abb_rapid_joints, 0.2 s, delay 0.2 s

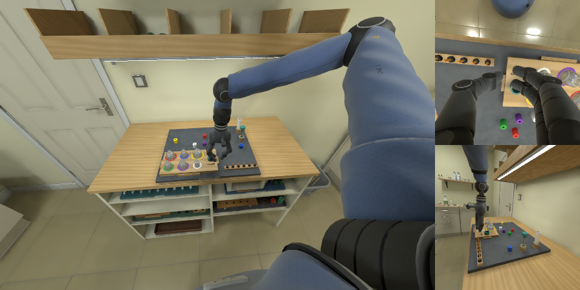R joints 115 44 -123 121 -65 11 86, 645 -225 111, -4 8 -100, 22 97 7, 17, tips 0 -20 177, 15 19 178, -15 19 178. Torso joints 711. Base. Head -20 41. Camera 136 -35 675, 70 -26 -66, -34 -94 0
MoveAbsJ [115.2,44.4,-122.7,120.7,-64.8,11.2,85.6], vmax, fine, tool0;
g_MoveTo 16.9;
Set_thumb [0.0,-20.3,176.6];
Set_index [15.2,19.1,178.4];
Set_middle [-15.2,19.1,177.9];
Set_torso [711.2];
Set_base [0.0,0.0,0.0];
Set_head [-20.2,41.1];

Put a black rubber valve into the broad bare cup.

MoveAbsJ [115.4,46.5,-124.3,120.6,-65.4,12.0,69.5], vmax, fine, tool0;
g_MoveTo 17.4;
Set_thumb [0.0,-20.6,176.7];
Set_index [15.2,19.5,178.5];
Set_middle [-15.2,19.5,178.5];
Set_base [-0.1,0.0,0.0];
